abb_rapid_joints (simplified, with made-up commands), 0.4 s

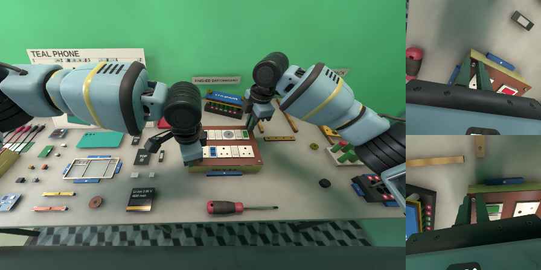R joints 102 29 -66 87 73 -104 131, 572 -173 65, 1 0 -100, -98 -18 -1, 11. L joints 127 20 -101 110 94 -80 -165, 426 38 64, 0 0 -100, 96 28 0, 13. Torso joints 373. Base. Head 0 50. Camera 203 0 450, 64 0 -77, 0 -100 0
T_ROB_R: MoveAbsJ [102.2,29.5,-65.6,86.9,73.3,-104.0,131.5], v10, fine, tool0;
T_ROB_R: g_MoveTo 10.9;
T_ROB_L: MoveAbsJ [127.3,20.3,-100.5,110.2,94.4,-80.3,-164.8], v10, fine, tool0;
T_ROB_L: g_MoveTo 13.1;
Set_torso [372.9];
Set_base [0.0,0.0,0.0];
Set_head [0.1,50.1];

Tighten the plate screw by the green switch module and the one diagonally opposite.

T_ROB_R: MoveAbsJ [102.4,29.4,-65.7,86.7,73.6,-104.1,129.0], v10, fine, tool0;
T_ROB_R: g_MoveTo 21.9;
T_ROB_L: MoveAbsJ [127.5,20.3,-100.4,110.3,94.6,-80.5,-162.3], v10, fine, tool0;
T_ROB_L: g_MoveTo 22.5;
Set_head [0.1,50.0];
